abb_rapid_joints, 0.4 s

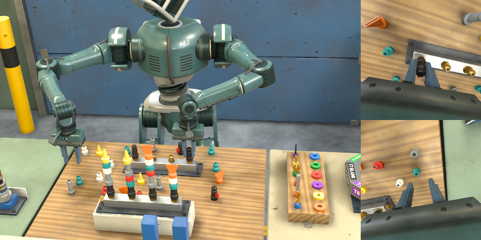R joints 91 53 -95 82 -89 86 -146, 522 -341 107, -1 -1 -100, -10 -100 1, 36. L joints 93 27 -102 99 -90 78 -115, 450 81 78, 1 0 -100, -10 -99 0, 19. Torso joints 440. Base. Camera 2057 207 1179, -86 -8 -51, -6 100 -6
T_ROB_R: MoveAbsJ [90.9,53.2,-95.1,82.1,-89.1,86.3,-145.6], vmax, fine, tool0;
T_ROB_R: g_MoveTo 36.5;
T_ROB_L: MoveAbsJ [92.6,27.4,-102.3,98.8,-89.6,78.4,-114.7], vmax, fine, tool0;
T_ROB_L: g_MoveTo 19.4;
Set_torso [440.4];
Set_base [0.0,0.0,0.0];

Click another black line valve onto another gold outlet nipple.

T_ROB_R: MoveAbsJ [90.9,53.2,-95.1,82.1,-89.1,86.2,-145.6], vmax, fine, tool0;
T_ROB_L: MoveAbsJ [92.5,27.5,-102.3,99.0,-89.7,78.3,-114.7], vmax, fine, tool0;
T_ROB_L: g_MoveTo 36.4;
Set_base [0.0,0.2,0.0];
